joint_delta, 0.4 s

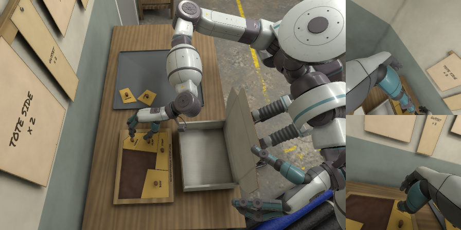R joints 141 19 -99 104 40 -85 119, 843 117 999, 46 20 -87, 85 -40 36, 35, tips 21 30 153, 34 86 155, 9 85 154. L joints 61 75 34 133 74 -89 118, 563 423 1283, 73 -60 -33, -59 -79 15, 119, tips 21 13 152, 30 -130 154, 6 -130 154. Torso joints 274. Base. Camera 769 520 1834, -8 -49 -87, -98 19 -1

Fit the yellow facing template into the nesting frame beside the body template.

R504616486545488553455500t500500500i500500500m500501500 L499499500501498499500500 T503 B500500500
